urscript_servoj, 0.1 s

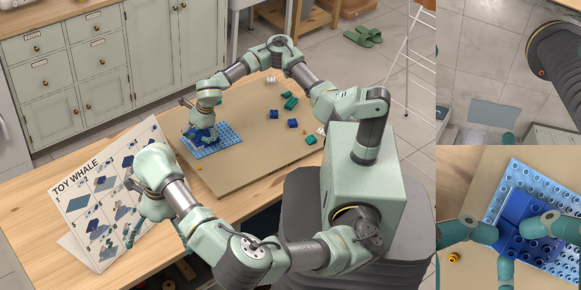R joints 103 61 -111 107 -128 92 -15, 504 -391 963, 19 -14 -97, -82 -57 -8, 29, tips 0 -19 130, 21 8 132, -24 10 133. L joints 123 36 -102 86 -108 124 -84, 507 220 1199, 0 0 -100, 0 -100 0, 142, tips 0 82 147, 71 -41 147, -71 -41 147. Torso joints 387. Base. Camera 300 1015 2253, 7 -73 -68, -99 -10 1
servoj([1.7988, 1.0727, -1.9390, 1.8618, -2.2369, 1.6050, -0.2625]) # right
rq_move(202) # right
set_thumb([0.000, -0.019, 0.130]) # right
set_index([0.021, 0.008, 0.132]) # right
set_middle([-0.024, 0.010, 0.133]) # right
servoj([2.1491, 0.6323, -1.7789, 1.5026, -1.8774, 2.1677, -1.4668]) # left
rq_move(0) # left
set_thumb([0.000, 0.082, 0.147]) # left
set_index([0.071, -0.041, 0.147]) # left
set_middle([-0.071, -0.041, 0.147]) # left
set_torso([0.387])
set_base([0.000, 0.000, 0.0000])

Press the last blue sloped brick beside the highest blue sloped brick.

servoj([1.7979, 1.0663, -1.9372, 1.8555, -2.2338, 1.6047, -0.2633]) # right
rq_move(195) # right
set_thumb([0.000, -0.027, 0.132]) # right
set_index([0.023, 0.012, 0.132]) # right
set_middle([-0.023, 0.013, 0.132]) # right
set_base([0.000, 0.000, -0.0001])
